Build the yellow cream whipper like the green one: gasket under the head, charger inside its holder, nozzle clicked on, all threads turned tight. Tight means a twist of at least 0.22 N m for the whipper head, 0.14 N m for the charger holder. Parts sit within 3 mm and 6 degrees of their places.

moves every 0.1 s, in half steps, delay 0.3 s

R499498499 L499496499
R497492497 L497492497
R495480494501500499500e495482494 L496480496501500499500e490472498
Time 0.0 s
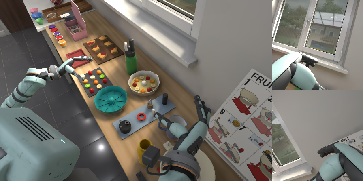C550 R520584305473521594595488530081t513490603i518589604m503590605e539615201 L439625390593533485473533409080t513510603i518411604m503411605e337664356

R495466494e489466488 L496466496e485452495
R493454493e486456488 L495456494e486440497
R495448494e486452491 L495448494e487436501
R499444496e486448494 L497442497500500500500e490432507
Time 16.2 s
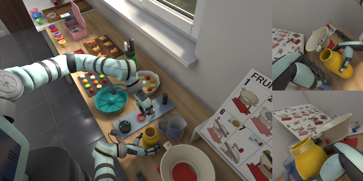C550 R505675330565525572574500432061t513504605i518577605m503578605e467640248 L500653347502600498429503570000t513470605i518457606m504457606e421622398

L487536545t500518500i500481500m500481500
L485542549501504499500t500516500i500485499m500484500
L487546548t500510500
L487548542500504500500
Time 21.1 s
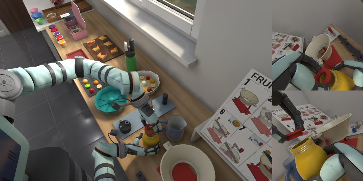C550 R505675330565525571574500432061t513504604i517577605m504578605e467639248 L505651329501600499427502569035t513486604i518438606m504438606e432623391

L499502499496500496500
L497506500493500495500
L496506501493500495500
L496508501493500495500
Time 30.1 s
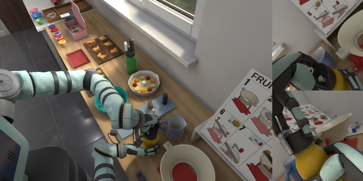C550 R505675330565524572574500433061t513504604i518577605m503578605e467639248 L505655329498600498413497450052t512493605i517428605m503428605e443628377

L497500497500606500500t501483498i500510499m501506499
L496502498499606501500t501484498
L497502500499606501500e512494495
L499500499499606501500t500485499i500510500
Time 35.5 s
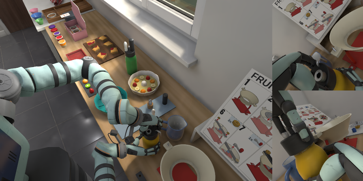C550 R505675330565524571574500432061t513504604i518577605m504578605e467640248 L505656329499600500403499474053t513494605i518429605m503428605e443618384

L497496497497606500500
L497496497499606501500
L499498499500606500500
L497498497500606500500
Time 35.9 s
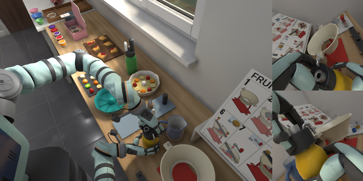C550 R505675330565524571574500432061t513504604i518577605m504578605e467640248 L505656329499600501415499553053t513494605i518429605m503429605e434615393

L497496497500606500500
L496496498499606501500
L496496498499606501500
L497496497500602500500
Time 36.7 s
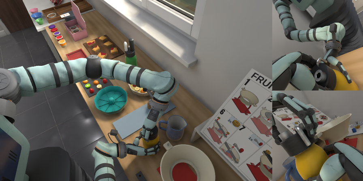C550 R505675330566525571574500432061t513504604i518577605m504578605e467640248 L504656329500600499555501584053t512495605i518429605m503429605e452612377

hold
L497496500500500500500
hold
L497496497t500488500i499508500m500503500
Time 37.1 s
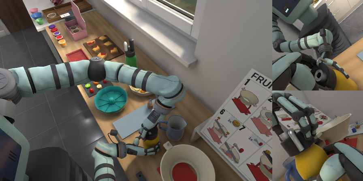C550 R505675330566524571574500432061t513504604i518577605m504578605e467640248 L504656329500600500572500569053t514495605i518429605m503429605e457609371

Lt500496500i500503500m500501500
L497492497500498500500t500501500i500499500m500499500
L497488497500486500500t500501500m500499500
L497484497500466500500t500501500i500498500m500498500
L497474497500434500500t500502500i500498500m500497500
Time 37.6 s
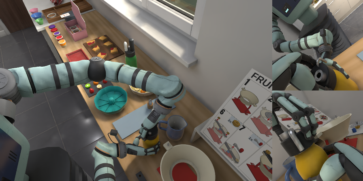C550 R505675330566524571574500432061t513504604i518577605m504578605e467640248 L504656329500600500572500569054t513495605i518429605m503429606e457609371

L497468497500406500500t500505500i500493500m500493500
L497468497500394500500t500506500i500493500
L499474496500392500500t500503500
L500482497499392499500
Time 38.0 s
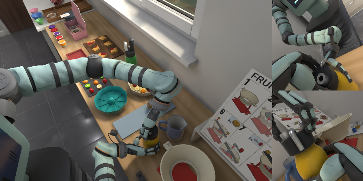C550 R505675330565524572574500433061t513504604i518577605m504578605e467640248 L504653329500600500550500587058t513498605i518427605m503426606e453610377

L500488497499392499500t500499500m501499500e452490542
L499492496499392499500e466488528
L499496496499392499500e484486515
L500498497499392499500
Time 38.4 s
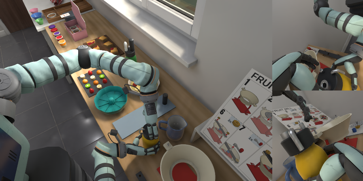C550 R505675330565525572574500433061t513504604i518577605m504578605e467640248 L504648329499600501481499598070t513503605i518420605m503421606e440608391

L500496497500392500500
L501496499500390500500
L501496499501392499500
L501504499501400499500
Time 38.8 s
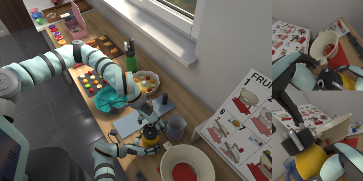C550 R505675330565524571574500432061t513504604i518577605m504578605e467640248 L505647329499600500410499543069t513502605i518420605m504420606e436606395

L500514500501412499500
L499530499503436500500
L499540499503462500500
L497528500503482500500
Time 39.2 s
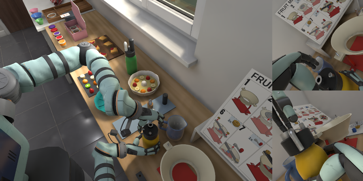C550 R505675330565524571574500432061t513504604i518577605m504578605e467640248 L505648329500600499407500464069t513502605i518420605m504420606e446604386

hold
L497498497500500500500
L497496497
Lt500497500i500503500m500502500
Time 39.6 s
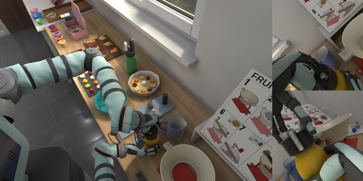C550 R505675330565525572574500432061t513504604i518577605m504578605e467640248 L505655329501600500423501436069t513502605i518420605m504420606e452605380

Lt500495500i500505500m500504500
Li500505500
Lt500496500i500505500m500504500
Lt500495500i500505500m500505500
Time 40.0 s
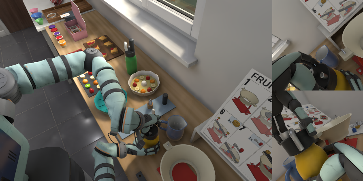C550 R505675330565525572574500432061t513504604i518577605m504578605e467640248 L505655329501600500423500436066t513500605i518421605m504421606e452605380

Li500505500
Lt499501500i500501500m500505500
Lm500505500
Lt500495500i500504500m500501499
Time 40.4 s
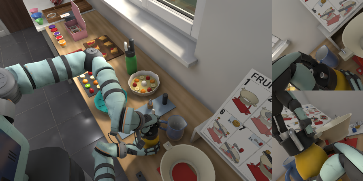C550 R505675330565525572574500432061t513504604i518577605m504578605e467640248 L505655329500600500423500436057t513496605i518427605m504426606e452605380

Lt501488500i500507500m500501499
L497498497500508500500t501483499i500509500m500503499
L499498496500544500500
L497496497500584500500t500485499i499510499m500505499
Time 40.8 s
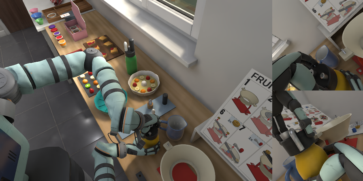C550 R505675330565524572574500432061t513504604i518577605m504578605e467640248 L505655329500600500423500436056t513497605i518428605m504428605e452605380

L496498498500604500500
L499498499500608500500
L499496496500608500500
L499496496500608500500
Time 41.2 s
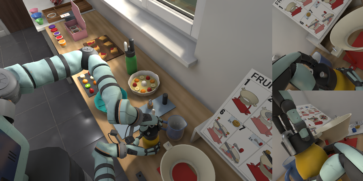C550 R505675330565524572574500432061t514504604i518577605m504578605e467640248 L505655329500600500407500464054t514494604i518428605m504428605e446608386

L499496496497606500500
L500496497497606500500
L499496499499606499500
L499496499500606500500
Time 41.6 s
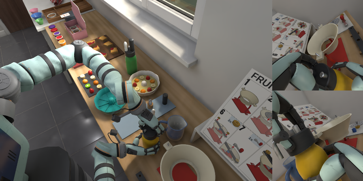C550 R505675330566524571574500432061t513504604i518577605m504578605e467640248 L505656329499600501415498553054t514494604i517428605m503428605e436606394

L497496497499606501500
L497496497499606501500
L497496497500606500500
L497496497500604500500t498486499m500505500
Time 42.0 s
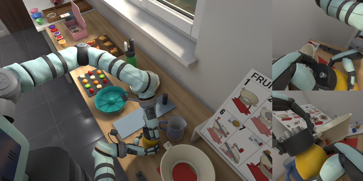C550 R505675330566525571574500432061t513504604i518577605m504578605e467640248 L505656329500600501479499598054t514494604i517428605m503428605e440607391

L497496497501588501500
L497496497501564501500
L497494497503534500500
L497494497501512499500
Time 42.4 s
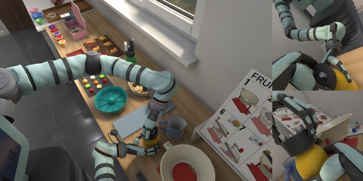C550 R505675330566525571574500432061t513504604i518577605m504578605e467640248 L505656329500600500547500588054t513494604i517428605m503428605e452608378

hold
hold
hold
hold
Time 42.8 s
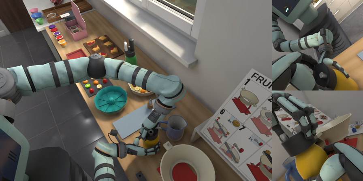C550 R505675330566524571574500432061t514504604i518577605m504578605e467640248 L505656329500600500572500570054t513494604i517428605m503428605e457606371

hold
L496496496
hold
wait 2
L497494497t500493500i500505500m500502500
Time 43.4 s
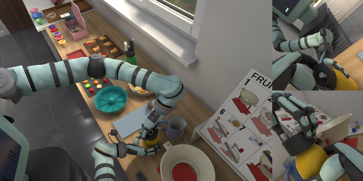C550 R505675330566525571574500432061t514504604i518577605m504578605e467640248 L505656329500600500572500570054t513495604i517428605m503428605e457606371

L497492497501494501500t501500500i500500501m500501500
L499492496501460501500t500501500i500499500m500499500
L499494496500424500500t500501500i500498500m500498500
L497496500499404499500t500501500i500498499m500497500
L497498500499396499500t501502500i500497500m500497500
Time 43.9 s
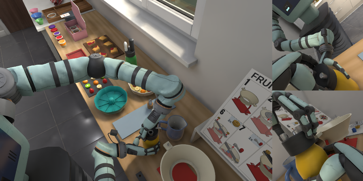C550 R505675330565524572574500432061t514504604i518577605m504578605e467640248 L504655329500600501567500574056t513496604i518427605m503428605e457606371

L499498499499392499500t501506500i500493500m500494500
L500498497499392499500t500505500i500494500
L500498497499392499500t500502500i500497500
L500496497499400499500
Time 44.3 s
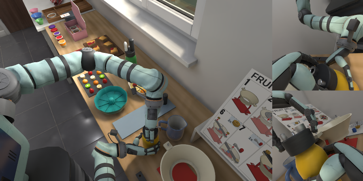C550 R505675330565525572574500433061t514504604i518577605m504578605e467640248 L504655329500600501510499599060t512498604i517425605m503425605e446609385

Rt502542490i499470496 L499494496497438497500
hold
hold
hold
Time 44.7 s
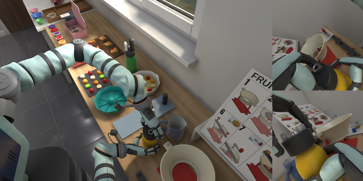C550 R505675330565524572574500432061t514504604i518577605m504578605e467640248 L505655329500600500431500573069t513502604i518420605m503420605e437604395

hold
hold
L497498497501500501500
L497500500
hold
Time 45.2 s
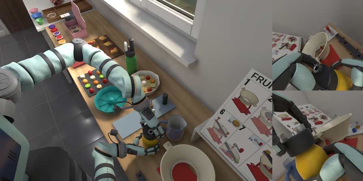C550 R505675330565525572574500433061t513504604i518577605m504578605e467640248 L505655329501600500429501570069t513502604i518420605m503420605e436604395

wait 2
L499496496t500494500i500506500m500505500
hold
Lt500494500i500506500m500505500
Lt500494500i500506500m500505500
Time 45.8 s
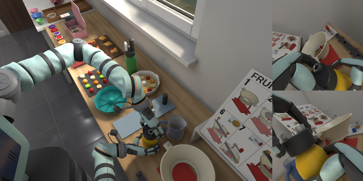C550 R505675330565524572574500433061t513504604i518577605m504578605e467640248 L505656329500600500429500570069t513502604i518420605m503420605e436604395

Lt500499500i500506500m500505500
Li500501500m500505500
Lt500498500i500501500m500500499
Lt500491500i500504500m500501499
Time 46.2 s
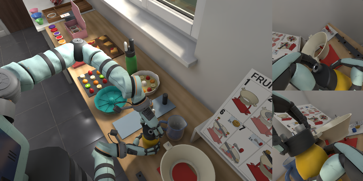C550 R505675330565524572574500432061t513504604i518577605m504578605e467640248 L505656329500600500429500570057t513496604i517427605m503426605e436604395

Lt500486500i500508500m500502500
Lt500483500i500510500m500504500
L497496497500524500500m500505500
L497498500500568500500i500511499
L499498499500598500500
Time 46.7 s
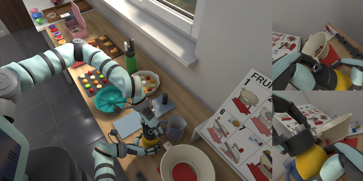C550 R505675330565524571574500432061t513504604i518577605m504578605e467640248 L505656329500600500429500570055t513495604i518428605m503428605e436604395

L499498499500608500500m501506499
L499498499500610500500
L497498497500610500500
L497498497500606500500
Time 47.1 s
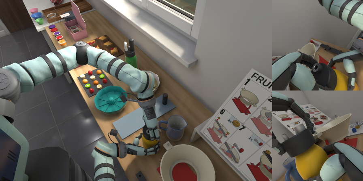C550 R505675330566524571574500432061t513504604i518577605m504578605e467640248 L505656329500600500475500597054t513494605i518428605m503428605e439606392

L497498500503598500500
L497498500503574500500
L497498500503534500500
hold
